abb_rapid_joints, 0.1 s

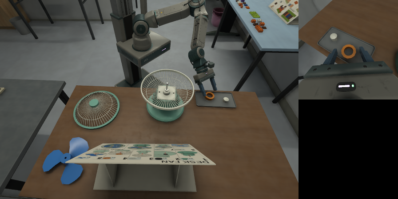R joints -50 71 -73 112 128 41 104, 695 -34 784, 72 -16 -67, -21 -98 1, 72. Torso joints 392. Base. Camera 874 -643 1430, -46 39 -79, 68 74 -3
MoveAbsJ [-50.0,70.6,-73.1,111.6,127.9,41.1,104.4], vmax, fine, tool0;
g_MoveTo 71.7;
Set_torso [392.2];
Set_base [0.0,0.0,0.0];

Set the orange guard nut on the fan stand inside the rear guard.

MoveAbsJ [-49.0,72.8,-72.6,110.1,129.5,42.0,104.1], vmax, fine, tool0;
